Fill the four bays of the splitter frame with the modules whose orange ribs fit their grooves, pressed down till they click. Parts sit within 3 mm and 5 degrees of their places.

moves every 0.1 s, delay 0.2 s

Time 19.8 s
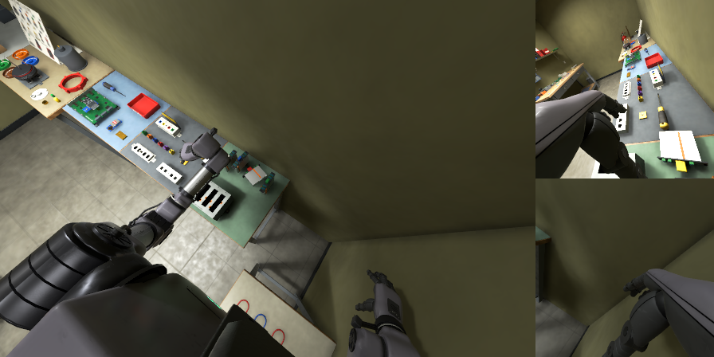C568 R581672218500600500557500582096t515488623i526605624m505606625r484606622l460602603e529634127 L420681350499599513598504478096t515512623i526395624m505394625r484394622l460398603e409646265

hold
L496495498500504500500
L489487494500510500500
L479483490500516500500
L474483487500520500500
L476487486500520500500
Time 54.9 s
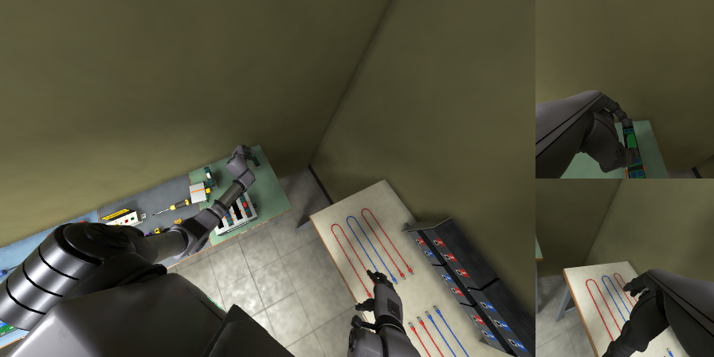C568 R584673217500600500557500582096t515488623i526605624m505606625r484606622l460602603e532635126 L480711366547584528560492420021t515479624i523429625m505457574r489460566l473462559e440652259

L501505501
hold
hold
hold
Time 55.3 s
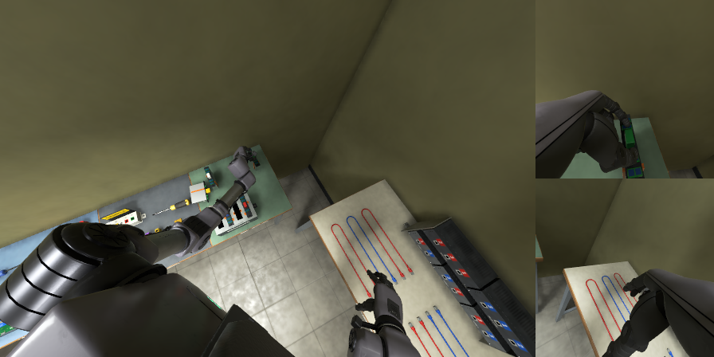C568 R584673217500600500557500582096t515488623i526605624m505606625r484606622l460602603e532635126 L481714367547584527560492420021t515479624i523429625m505457574r489460566l473462559e442652261

Lt500497500i500501500
Lt500496500i499503500
Lt500496500
Lt500497500i500503500
Lt500497500i500503500
Lt500497500i500503500
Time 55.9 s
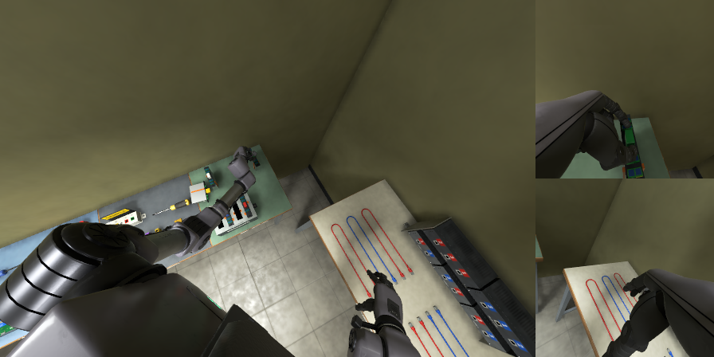C568 R584673217500600500557500582096t515488623i526605624m505606625r484606622l460602603e532635126 L481714367547584528560492420016t515475624i522432625m505457574r489460566l473462559e442652261

Lt500497500i500503500
Lt500501500i500503500
Li500503500
Li500503500
Li500499500
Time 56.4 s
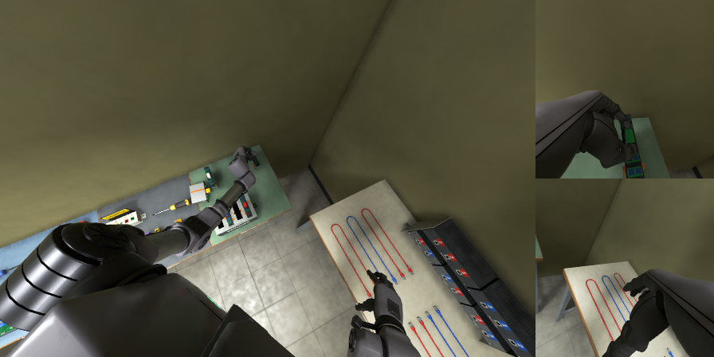C568 R584673217500600500557500582096t515488623i526605624m505606625r484606622l460602603e532635126 L481714367547584528560492420012t515473624i522436625m505457574r489460566l473462559e442652261

Lt501495499i500503499m500500499
Lt501490498i499508497m500500497r500500497l500500498
Lt501488497i499511497
L500497500m500500497r500500497l500500497
L500491500m500500497r500500497
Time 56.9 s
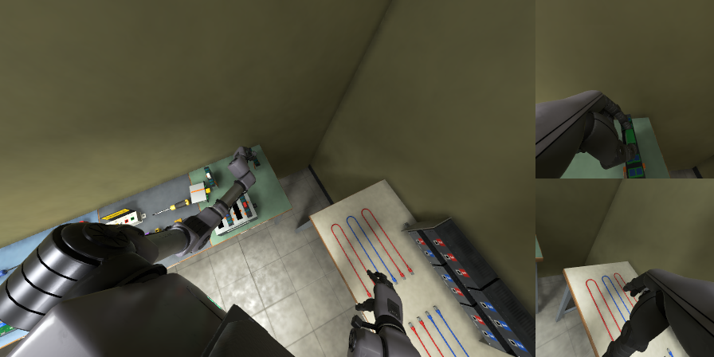C568 R584673217500600500557500582096t515488623i526605624m505606625r484606622l460602603e532635126 L481714367547584527560492420010t515472624i522437625m505457573r489460565l473462559e442652261

L500483500500500501500t502490498i499510497m500500497l500500498
L501477500499500502500m500500497r500500497l500500498
L502475501496500507500m500500497r500499497l500500498
L503476502492500514500
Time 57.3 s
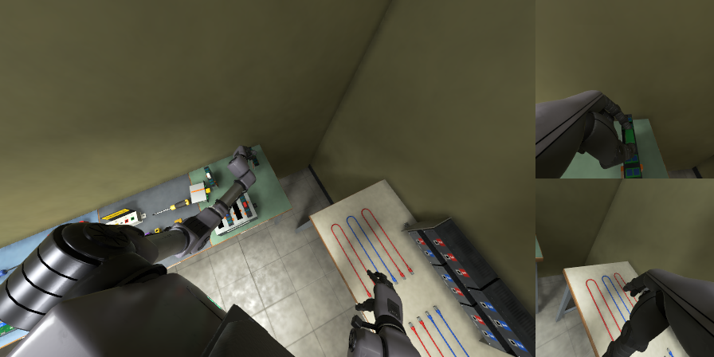C568 R584673217500600500557500582096t515488623i526605624m505606625r484606622l460602603e532635126 L481711367547584527560493420009t514471623i522438625m505457569r489459561l473462556e442652260

L504477503490500520500m500500497r500499497l500499498
L504481502489500522500
L504484502488500522500
L504485502488500522500t503490498m500499498r500499499l500499498
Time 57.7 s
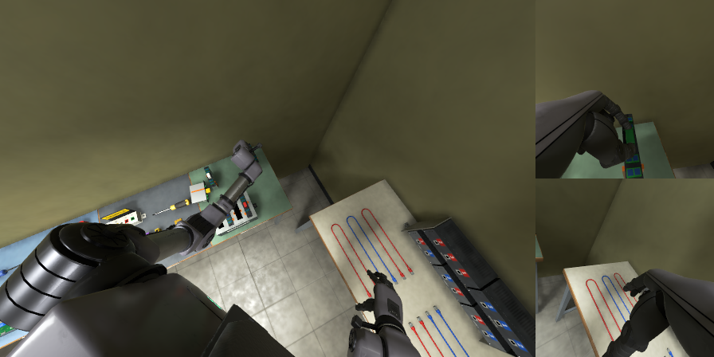C568 R584673217500600500557500582096t515488623i526605624m505606625r484606622l460602603e532635126 L481702367532593519561496421009t514471624i522438625m505456566r488458558l473462554e447651263

L505485503488500522500
L505485502488500522500
L504485502489500520500
L503487502491500518500
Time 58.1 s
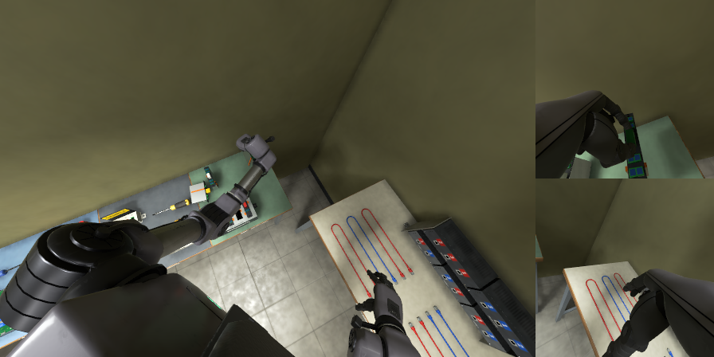C568 R584673217500600500557500582096t515488623i526605624m505606625r484606622l460602603e532635126 L481696367502600503561502421010t515471624i522438625m505456563r488458556l472461551e460646272

L502489501493500514500
L502490501495500510500
L501493500497500506500
L501496501498500503500
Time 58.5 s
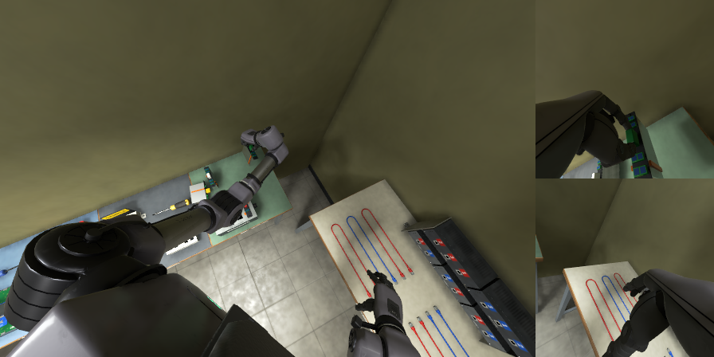C568 R584673217500600500557500582096t515488623i526605624m505606625r484606622l460602603e532635126 L482691367476597490560507420010t515471624i522438625m505455563r488457556l472461551e469639280

L500499500
hold
L500499500
L500499500500500501500
